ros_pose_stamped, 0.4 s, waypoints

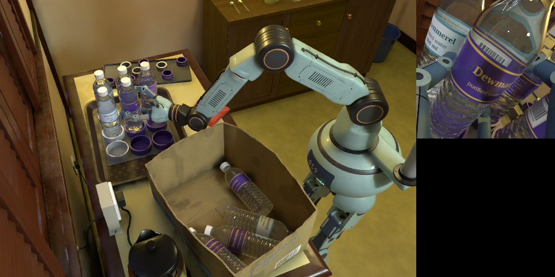R 665 -381 124, 76 -65 -2, -65 -76 4, 76, tips 0 -46 152, 38 24 145, -42 21 145. Base. Camera 835 645 1021, -28 -62 -73, -91 41 0
pose: {position: {x: 0.6645, y: -0.3813, z: 0.1238}, orientation: {x: 0.676, y: -0.234, z: 0.650, w: 0.257}}
gripper: {position: 0.0756}
thumb: {thumb_x: 0.0000, thumb_y: -0.0458, thumb_z: 0.1520}
index: {index_x: 0.0380, index_y: 0.0238, index_z: 0.1454}
middle: {middle_x: -0.0417, middle_y: 0.0212, middle_z: 0.1454}
base: {forward: 0.0000, left: 0.0000, turn_left: 0.000}

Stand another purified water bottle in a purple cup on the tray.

pose: {position: {x: 0.6636, y: -0.3809, z: 0.1088}, orientation: {x: 0.676, y: -0.234, z: 0.650, w: 0.256}}
gripper: {position: 0.0607}
thumb: {thumb_x: 0.0000, thumb_y: -0.0232, thumb_z: 0.1490}
index: {index_x: 0.0342, index_y: 0.0082, index_z: 0.1430}
middle: {middle_x: -0.0359, middle_y: 0.0068, middle_z: 0.1427}
base: {forward: 0.0000, left: 0.0001, turn_left: 0.000}
